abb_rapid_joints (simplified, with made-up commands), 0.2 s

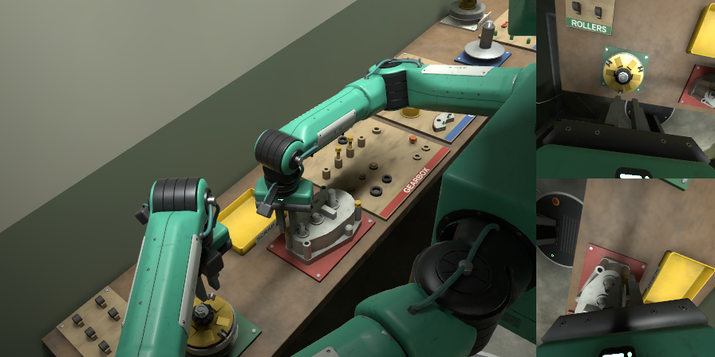R joints 75 4 -82 97 -105 99 150, 477 109 78, 0 0 -100, 87 50 0, 12. L joints 94 76 -87 127 -85 95 51, 439 359 175, 0 0 -100, -1 -100 0, 19. Torso joints 612. Base. Camera -32 628 880, 54 -51 -67, -75 -66 -10
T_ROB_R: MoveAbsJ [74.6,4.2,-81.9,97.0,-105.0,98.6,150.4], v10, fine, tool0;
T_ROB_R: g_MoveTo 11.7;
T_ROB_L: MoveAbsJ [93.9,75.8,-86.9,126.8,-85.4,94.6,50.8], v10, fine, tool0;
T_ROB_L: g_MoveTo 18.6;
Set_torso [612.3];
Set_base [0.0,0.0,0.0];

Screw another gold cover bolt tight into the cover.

T_ROB_R: MoveAbsJ [74.7,4.2,-81.9,96.9,-104.9,98.6,150.0], v10, fine, tool0;
T_ROB_R: g_MoveTo 21.7;
Set_base [0.1,0.2,0.0];
